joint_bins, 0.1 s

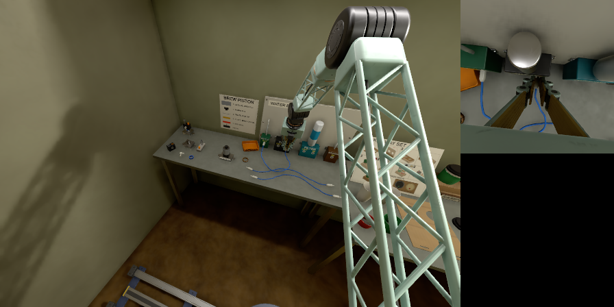R joints -10 56 87 -11 21 23, 992 154 831, 28 -2 -96, -4 -100 1, 13. Torso joints 154. Base. Camera 58 236 1588, 68 23 -69, 32 -95 0

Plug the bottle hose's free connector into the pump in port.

128 128 128 131 129 125 0 128 128 128 128
